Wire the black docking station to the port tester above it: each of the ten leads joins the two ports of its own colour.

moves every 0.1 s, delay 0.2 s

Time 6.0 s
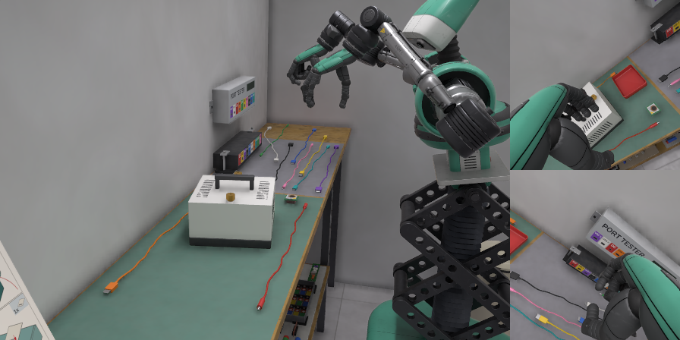C518 R537566667498600492403500524010t517529606i518565608m506543574r490540566l479539559e605544739 L544558573500600500596500473060t515491625i521415626m504415625r488414622l473413610e606558509

R491546534490497502500
R491547533490497502500
R490547533490498502500
R490547532490498502500
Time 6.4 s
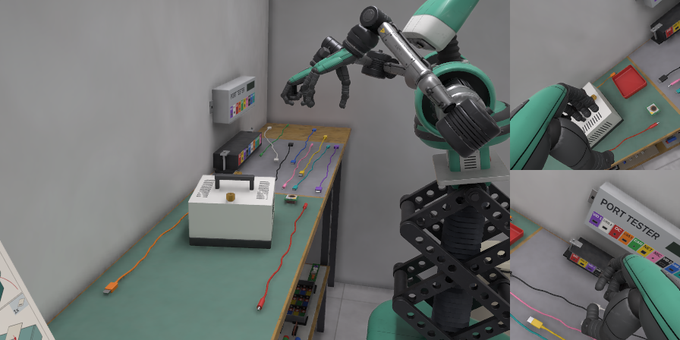C518 R533586681496597478402500519010t517529606i518565608m506543574r490540566l479539559e618558750 L544558573500600500596500473060t515491625i521415626m504415625r488414622l473413610e606558509

R491547532490498502500
R491548531491497502500
R491548530491498502500
R491545526493498502500
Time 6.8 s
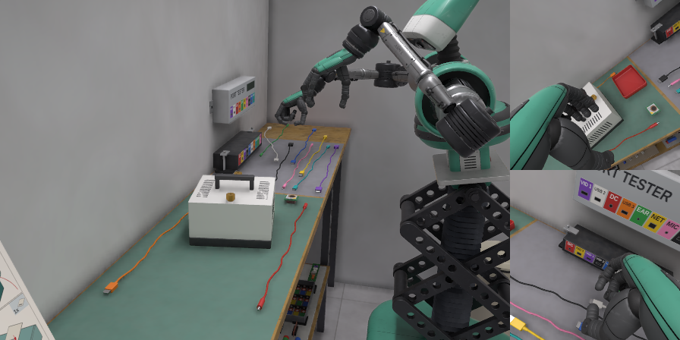C518 R530606694495593464401500515010t517529606i518565608m506543574r490540566l479539559e629567754 L544558573500600500596500474060t515491625i521415626m504415625r488414622l473413610e606558509

R491540520495499501500e502510499
R492530511497500501500
R494519505
R498509501500500500500
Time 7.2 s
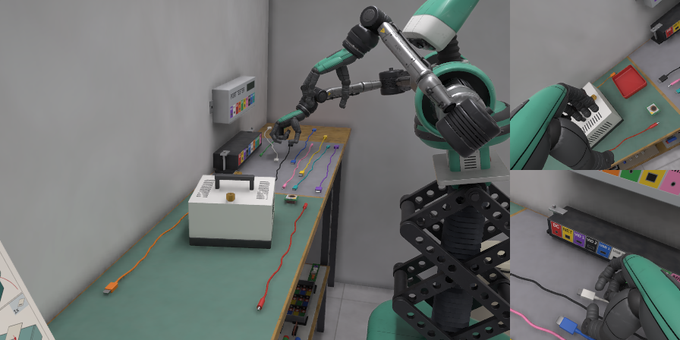C518 R526624703495590456401500512010t517529606i518565608m506543574r490540566l479539559e630572754 L544558573500600500596500474060t515491625i521415626m504415625r488414622l473413610e606558509

hold
hold
hold
hold
hold
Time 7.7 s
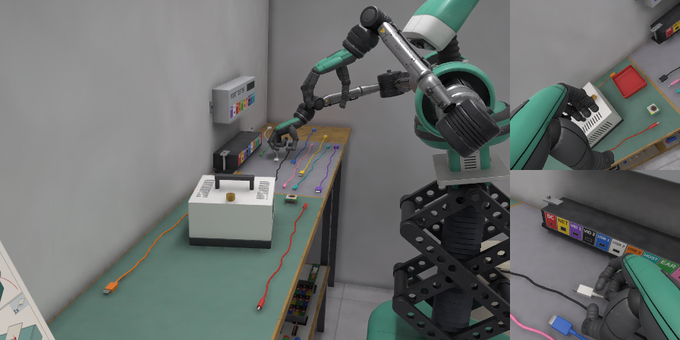C518 R525627704494589455401500512010t517529606i518565608m506543574r490540566l479539559e630572754 L544558573500600500596500473060t515491625i521415626m504415625r488414622l473413610e606558509

R500499500
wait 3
R495503498
R491507496500499500500
R487512495500498500500
R487514495
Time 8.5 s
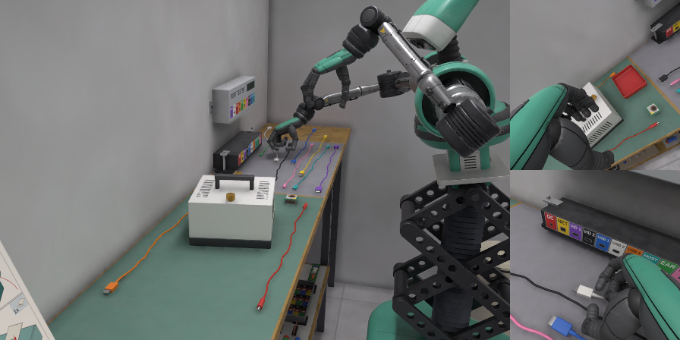C518 R524628703494589455401500512010t517529606i518565608m506543574r490540566l479539559e628573753 L544558573500600500596500474060t515491625i521415626m504415625r488414622l473413610e606558509

R491514496
R497512499
R500510500
R500508500
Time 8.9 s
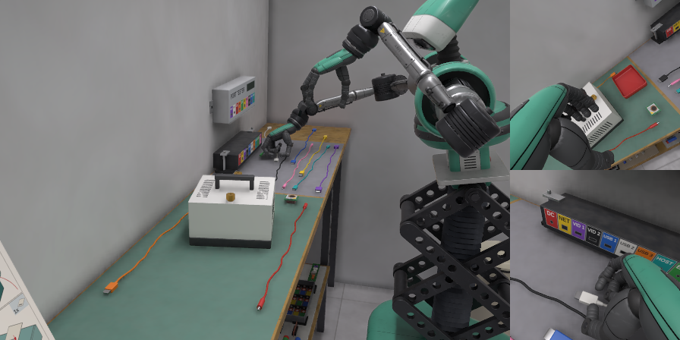C518 R519634701496589455401500511010t517529606i518565608m506543574r490540566l479539559e624576751 L543558573500600500596500474060t515491625i521415626m504415625r488414622l473413610e606558509

R500505500
hold
hold
R501502500t500502500i500497500
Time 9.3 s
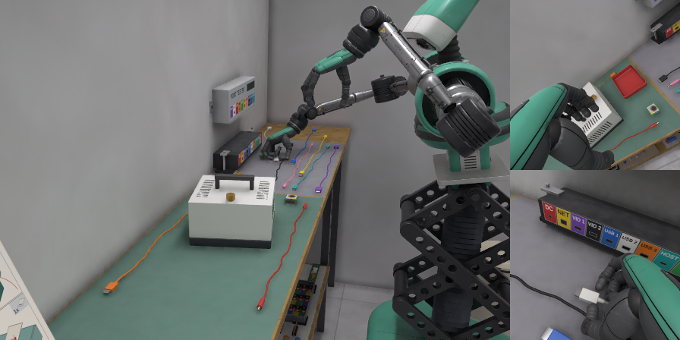C518 R519636702495589455401500511010t518529606i518565608m506543574r490540566l479539559e624577750 L544558573500600500596500473060t515491625i521415626m504415625r488414622l473413610e606558509

R501500500t500505500i500495500
hold
Ri501495500
Rt499501500i500498500
Rt500500499i501498499r500500499
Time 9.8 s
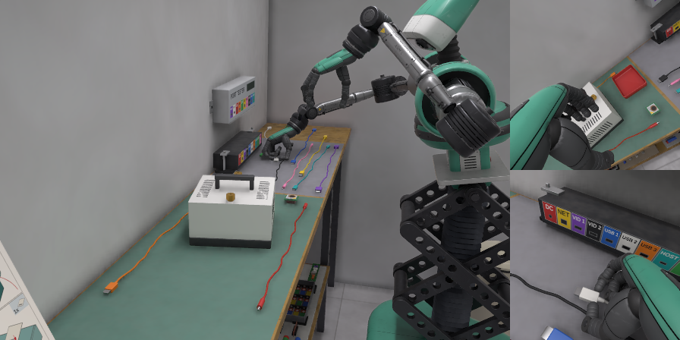C518 R519636702495589455401500511005t518532606i518561608m506543574r490540566l479539559e624577750 L544558573500600500596500474060t515491625i521415626m504415625r488414622l473413610e606558509

Rt500503498i501495497m500500497r500500497l500500498
Rt500506498i501493497
Rm500500497r500500497l500500497
R500499500m500500497r500500497
R500497500i501493497m500500497r500500497l501501498
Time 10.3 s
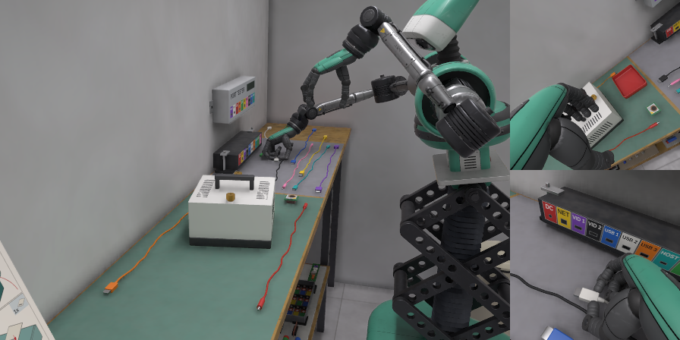C518 R519636702495589455401500511004t518533606i518560608m506543572r490540564l479540558e624577750 L544558573500600500596500474060t515491625i521415626m504415625r488414622l473413610e606558509

R500494500m500500497r500500497l501501498
R500491500m500500497r500500497l501501498
R500489500
R500489500t500506497m500500497r500501497l500500498
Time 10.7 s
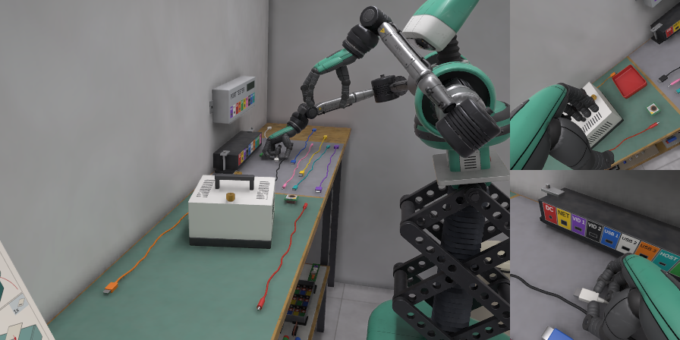C518 R519634702495589455401500511004t518533606i518560608m506543568r490540561l479540555e624576751 L544558573500600500596500473060t515491625i521415626m504415625r488414622l473413610e606558509

R500491500
R500495500m500500497l500500498
R500498500
Rm500501498r500501499l500501499
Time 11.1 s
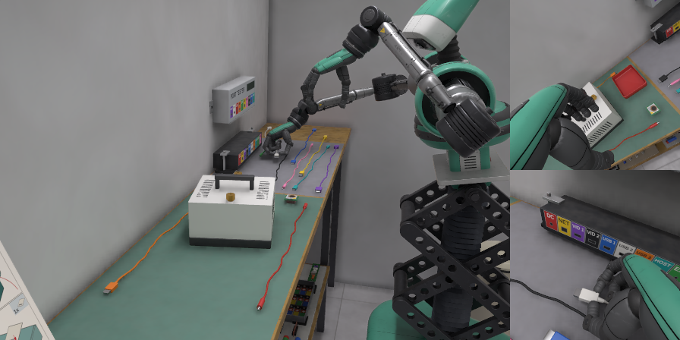C518 R519630702495589455401500511004t518533606i518560608m506543565r490541558l479541553e624575751 L544558573500600500596500473060t515491625i521415626m504415625r488414622l473413610e606558509

hold
R501499500t501507497i502492496l500501499
R502494499t501509496i502490495m500501500r499501499
R503488499500502500500
R504484500500508500500t501510496
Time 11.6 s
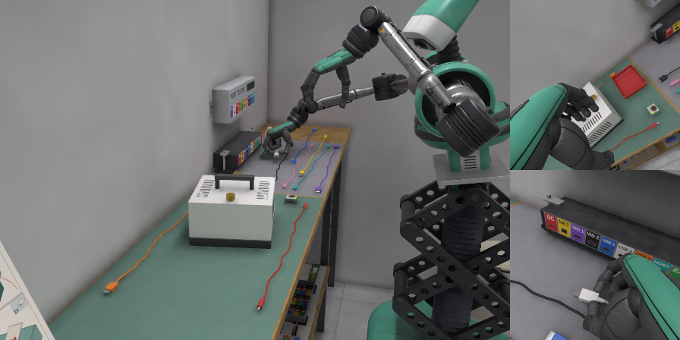C518 R520630702495589455401500511004t518533606i518560608m506544563r490542557l478542551e625575751 L544558573500600500596500473060t515491625i521415626m504415625r488414622l473413610e606558509

R504483500500514500500
R502485500500517500500
R500489501500518500500
R499493501499519500500
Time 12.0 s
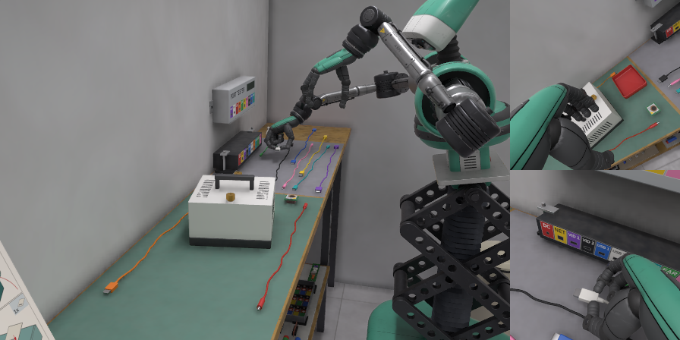C518 R521624702489589456403500525004t518533606i518560609m506545563r490542556l478542551e627572753 L544558573500600500596500473060t515491625i521415626m504415625r488414622l473413610e606558509

R498494501499519500500
R498494501499519499500e493499497
R499494501500519499500
R499495502500519500500
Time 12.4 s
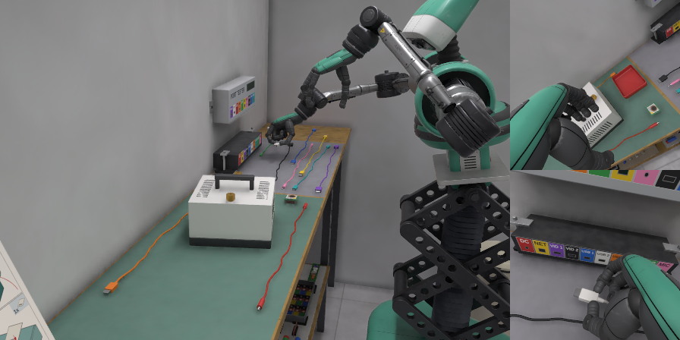C518 R520620702477589460413500550004t518533606i518560609m506545563r490542556l478542551e626573752 L544558573500600500596500474060t515491625i521415626m504415625r488414622l473413610e606558509

R499497501500519500500
R498497501500519500500
R498497501500519500500
R498498501500519500500
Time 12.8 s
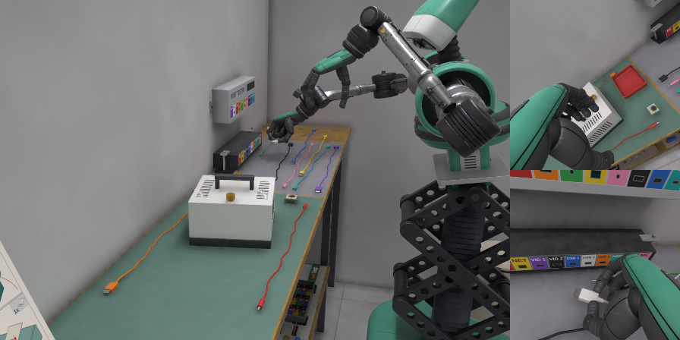C518 R519618703467589468430500572004t518533606i518560609m506545563r490542556l478542551e621574750 L544558573500600500596500474060t515491625i521415626m504415625r488414622l473413610e606558509

R499499501500519500500
R499500501500519500500
R498500501500519500500
R498501501500519500500
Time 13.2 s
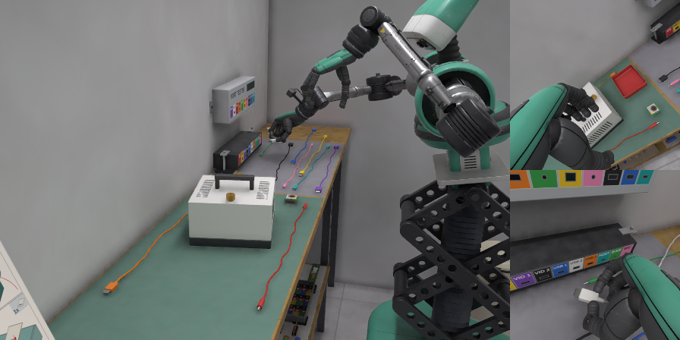C518 R518618704459588478453500588004t518533606i518560609m506545563r490542556l478542551e615576746 L544558573500600500596500474060t515491625i521415626m504415625r488414622l473413610e606558509

R498501501500519500500
R498502501500519500500e481498486
R498503501501519500500e480493486
R498503501501519500500e481491485
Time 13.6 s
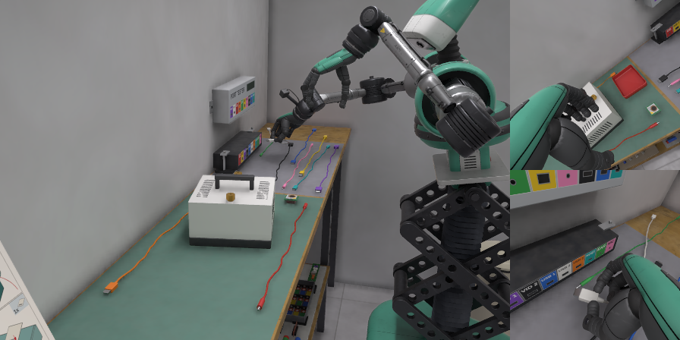C518 R517618705454588489478501598004t518533606i518560609m506545563r490542556l478542551e608577740 L544558573500600499596500474060t515491625i521415626m504415625r488414622l473413610e606558509

R498503501500519500500e482491484
R498503501500519500500e482491483
R496505502500519500500e482492481
R490509503500517500500e482494479
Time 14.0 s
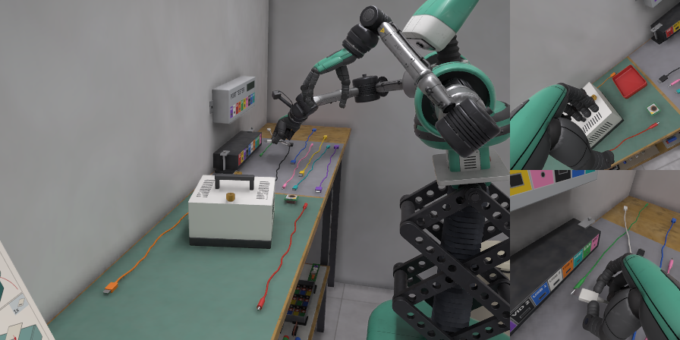C518 R516620706453588502506501600004t518533606i518560609m506545563r490542556l478542551e600573734 L544558573500600500596500474060t515491625i521415626m504415625r488414622l473413610e606558509

R485513504500514501500e483495478
R486514504500509500500e486495482
R488510504e491493488
R494506503e495495494
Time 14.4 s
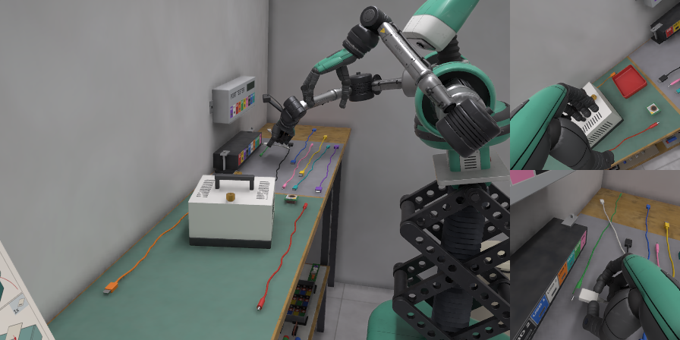C518 R511624708454588513529501596004t518533606i518560609m506545563r490542556l478542551e593571725 L544558573500600499596500474060t515491625i521415626m504415625r488414622l473413610e606558509

R498501501
hold
hold
R497501500
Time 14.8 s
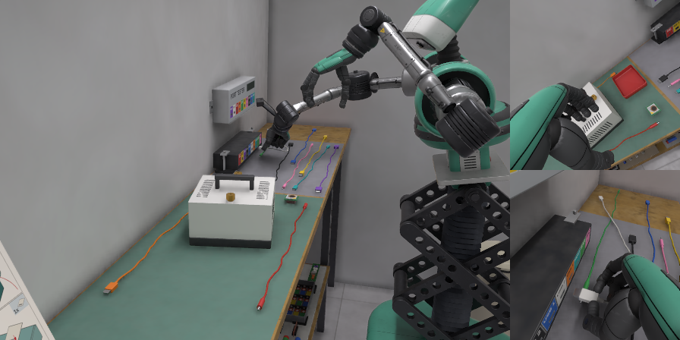C518 R509627709454588514530501595004t518533606i518560609m506545563r490542556l478542551e592569724 L544558573500600500596500473060t515491625i521415626m504415625r488414622l473413610e606558509

R493503500
R491504499500499500500
R492503499
R495502499
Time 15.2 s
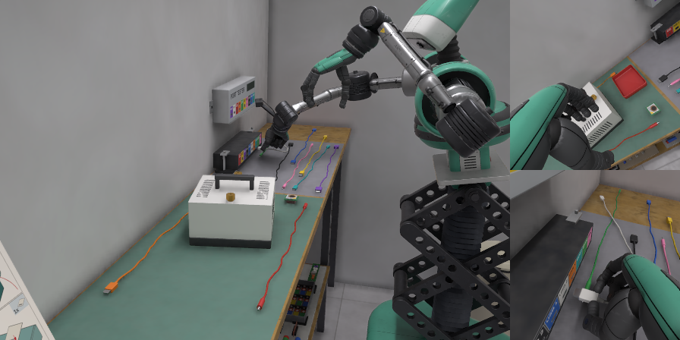C518 R507627709454588513530501596004t518533606i518560609m506545563r490542556l478542551e591570722 L544558573500600500596500474060t515491625i521415626m504415625r488414622l473413610e606558509

hold
hold
hold
R500499501500500501500
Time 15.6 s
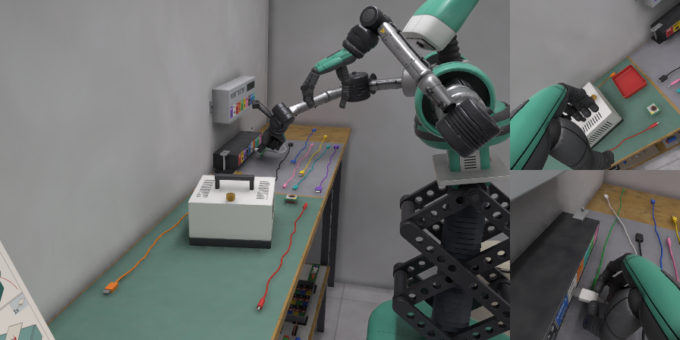C518 R505628708454588513529501596004t518533606i518560609m506545563r490542556l478542551e590570720 L544558573500600500596500474060t515491625i521415626m504415625r488414622l473413610e606558509

R498499501
R497499501
R497499501
hold
hold
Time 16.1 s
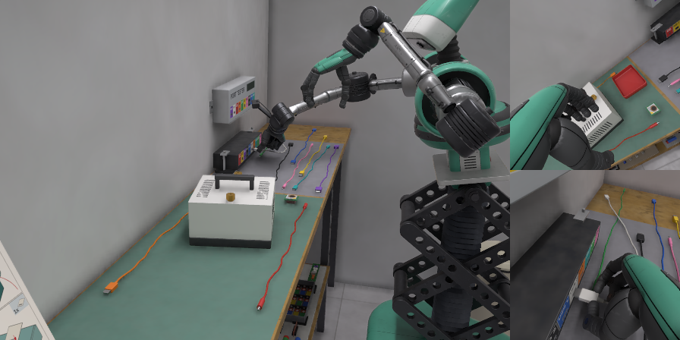C518 R504628709454588513529501596004t518533606i518560609m506545563r490542556l478542551e590570720 L544558573500600500596500473060t515491625i521415626m504415625r488414622l473413610e606558509

hold
hold
hold
R498499500500501500500t502512494i503487492
R495499500500503500500t503519489i504481487m500500501r500500501l500500501
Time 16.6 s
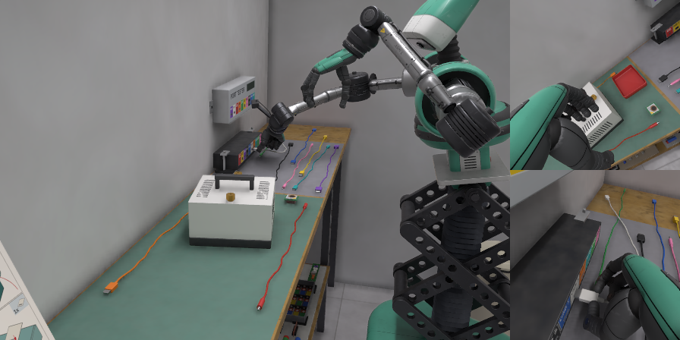C518 R504628709454588513529501596004t517533606i518560609m506545563r490542556l478542551e590570720 L544558573500600500596500473060t515491625i521415626m504415625r488414622l473413610e606558509

R493500501499504500500t504523486i504477483
R492500501499505500500r500501500
R492500502500504500500m500500499l500500499
R492500502500503500500t506523486i505476482
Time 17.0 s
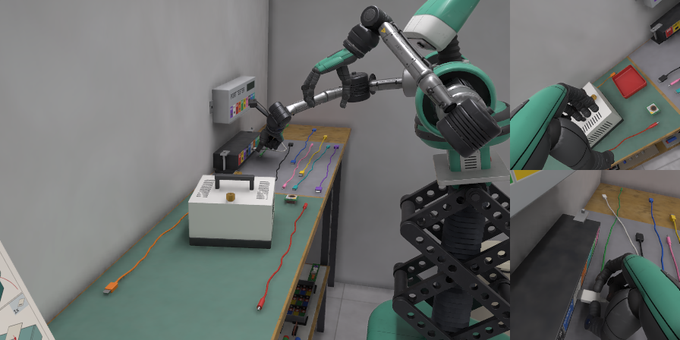C518 R503628709455588515534502594004t515534606i519560609m506545564r490542557l478542552e589570717 L544558573500600500596500473060t515491625i521415626m504415625r488414622l473413610e606558509

hold
hold
hold
R499500501t504513494i503486492
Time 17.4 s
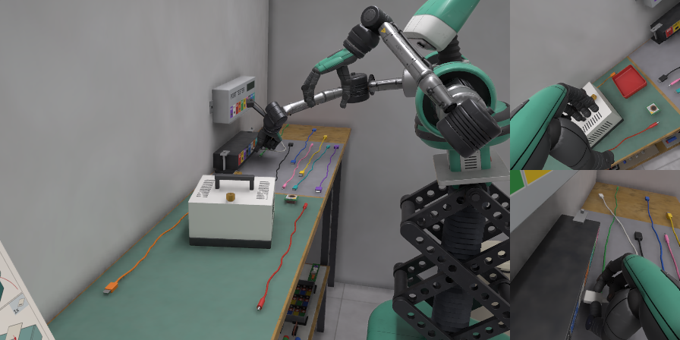C518 R502628709455588516536501593004t514534606i518560609m506545563r490543556l478542551e588570715 L544558573500600500596500473060t515491625i521415626m504415625r488414622l473413610e606558509

R501499500t500501500i500499500
R503499499500498500500t499499500i499501500
R505499498500496499500t499498500i496502500
R508500498501494498500t500497501i499502500
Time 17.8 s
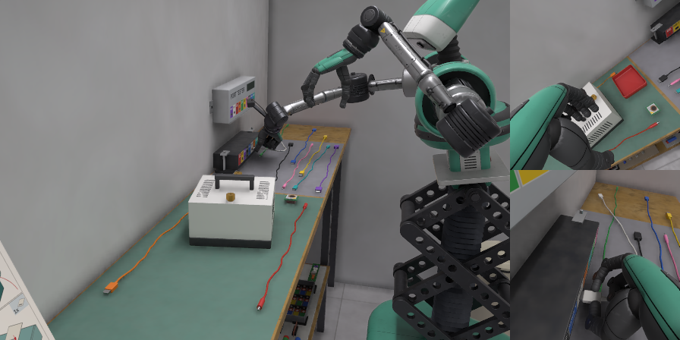C518 R502628709455588516535502594004t515533606i520561609m506545563r490543556l478542551e588570716 L544558573500600500596500474060t515491625i521415626m504415625r488414622l473413610e606558509

R510499498501493499500t500496501i499503499
R509499499500494499500t500497499
R507500499500495499500t501500499i499502499m500499503r500499502l500499501
R504500499500497499500t502501499m500499507r500498506l501497503
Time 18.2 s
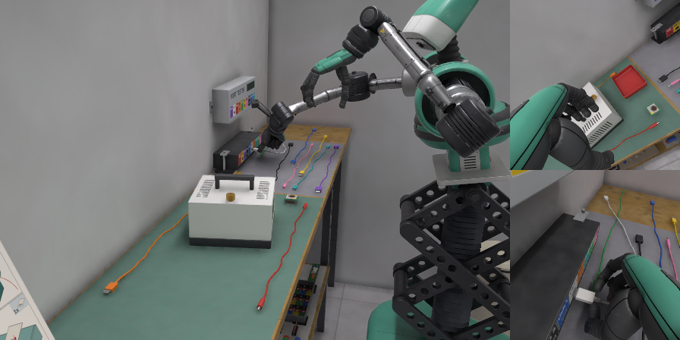C518 R506627709455588513527500596010t514529607i518564609m506545563r490543556l478542551e591570721 L544558573500600500596500474060t515491625i521415626m504415625r488414622l473413610e606558509

R502500499m500498507r500499504l501499504
Rt502500500m500499507r500497504l501499503
Ri500499499m500500505r500498504l501500506
Rt501502500i500497499m500501504r500499505l501499505
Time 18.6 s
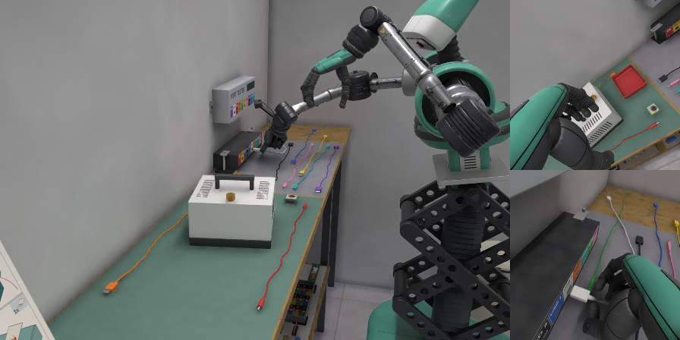C518 R507628708455589511525500597008t516530606i518565608m506543570r490541561l478540554e591569723 L544558573500600500596500474060t515491625i521415626m504415625r488414622l473413610e606558509

R500501501t501505500i501495500
Rm500500501
R501501501i500495500
Ri500496500
